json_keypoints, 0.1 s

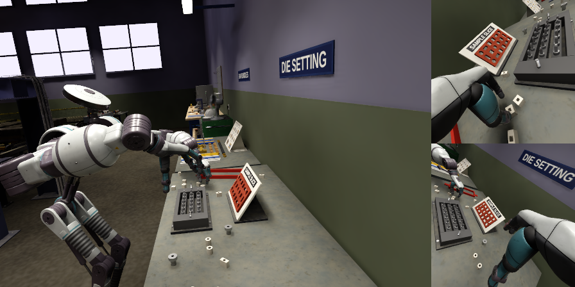R 778 -509 1183, 12 16 -98, 58 79 20, 119, tips 21 -14 152, 30 130 154, 6 130 155. L 687 191 908, 3 -2 -100, -84 54 -4, 23, tips 21 -28 153, 22 -88 155, 9 -54 93. Base. Camera 1060 -1370 1497, -17 96 -22, 98 16 -8
{"right": {"points": [763.3, -528.4, 1300.4, 737.2, -564.1, 1169.0, 817.9, -454.3, 1196.6], "thumb": [21.3, -13.6, 151.9], "index": [29.9, 129.6, 153.6], "middle": [5.7, 130.3, 154.5]}, "left": {"points": [683.5, 193.5, 1028.1, 668.8, 202.2, 907.4, 704.7, 179.0, 908.9], "thumb": [21.2, -27.8, 153.2], "index": [22.4, -87.6, 154.9], "middle": [8.7, -54.4, 93.2]}, "base": [0.0, 0.0, 0.000]}

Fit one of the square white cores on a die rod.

{"right": {"points": [763.1, -528.1, 1300.8, 737.1, -563.9, 1169.3, 817.7, -454.1, 1197.0], "thumb": [21.2, -13.5, 151.9]}, "left": {"points": [680.5, 194.0, 1022.1, 667.3, 201.6, 901.5, 700.2, 180.7, 902.9], "thumb": [21.2, -31.3, 153.2], "index": [22.4, -84.1, 154.9], "middle": [8.7, -54.3, 92.7]}, "base": [-0.1, -0.2, 0.000]}
